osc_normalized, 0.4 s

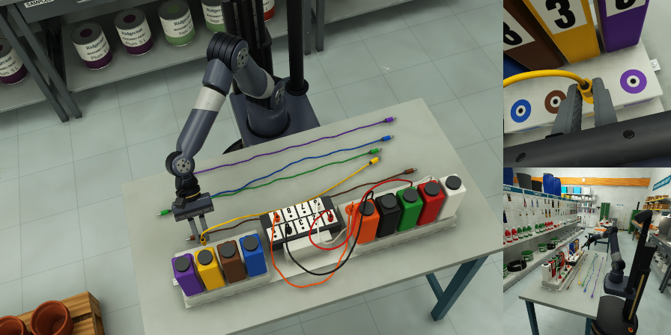R 543 -328 123, 70 0 -71, 0 -100 0, 15. Base. Camera 1222 -237 1443, -55 7 -83, 27 96 -10

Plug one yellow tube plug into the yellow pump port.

[0.053, -0.002, -0.030, 0.000, 0.000, 0.000, 1.00, 0.000, 0.000, 0.000]
